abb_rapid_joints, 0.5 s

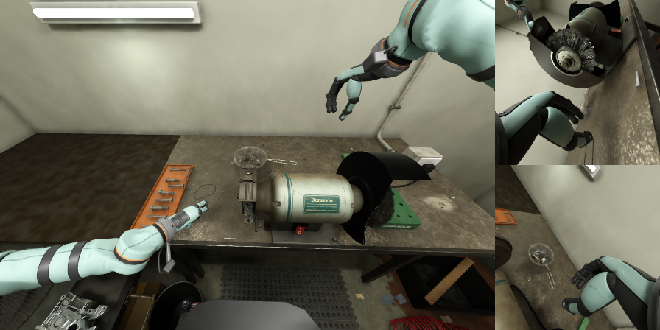R joints 90 72 -49 106 118 -103 72, 484 -199 375, 0 0 -100, 96 28 0, 28, tips 12 19 104, 18 59 105, 4 59 106. L joints 26 73 -62 138 -13 -45 77, 384 164 68, 61 -12 -79, -53 68 -51, 24, tips 13 -21 104, 17 -58 105, 3 -58 105. Torso joints 323. Base. Head 2 40. Camera 103 4 550, 73 2 -68, 3 -100 0
T_ROB_R: MoveAbsJ [90.4,71.9,-49.3,105.7,118.4,-102.5,72.2], vmax, fine, tool0;
T_ROB_R: g_MoveTo 27.5;
T_ROB_R: Set_thumb [12.4,19.3,104.4];
T_ROB_R: Set_index [17.7,59.4,105.4];
T_ROB_R: Set_middle [3.5,59.4,105.6];
T_ROB_L: MoveAbsJ [26.4,73.2,-61.6,138.2,-13.2,-45.1,77.3], vmax, fine, tool0;
T_ROB_L: g_MoveTo 23.8;
T_ROB_L: Set_thumb [13.1,-21.4,104.0];
T_ROB_L: Set_index [17.3,-57.6,105.2];
T_ROB_L: Set_middle [3.1,-58.0,104.6];
Set_torso [323.5];
Set_base [0.0,0.0,0.0];
Set_head [1.7,40.1];

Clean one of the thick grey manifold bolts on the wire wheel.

T_ROB_R: g_MoveTo 27.7;
T_ROB_R: Set_thumb [12.3,19.0,104.4];
T_ROB_R: Set_index [17.7,59.6,105.4];
T_ROB_R: Set_middle [3.5,58.7,104.9];
T_ROB_L: MoveAbsJ [32.0,84.3,-56.5,136.3,19.2,-53.7,89.1], vmax, fine, tool0;
T_ROB_L: g_MoveTo 24.2;
T_ROB_L: Set_thumb [13.2,-21.0,104.1];
T_ROB_L: Set_index [17.3,-57.8,105.3];
T_ROB_L: Set_middle [3.2,-57.4,105.0];
Set_base [0.0,0.2,0.0];
